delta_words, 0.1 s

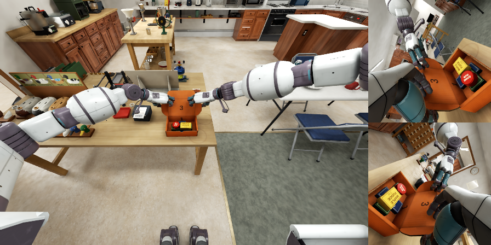R 88 560 628, -15 86 49, -98 -19 3, 51, tips 21 21 153, 30 93 154, 6 93 154. L -126 559 624, 12 85 51, -98 18 -7, 44, tips 22 -27 153, 30 -90 154, 6 -92 154. Base. Head 0 50. Camera 1534, 0 77 64, 100 0 0

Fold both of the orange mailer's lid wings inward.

R left 11 up 7 near 7 tipnear 10 cw 10 tipleft 4 close 1t501502500i500500500m500501500 L right 11 up 8 near 8 tipnear 10 ccw 9 tipright 5 close 7t500496500i500501500m500501500 B500500500
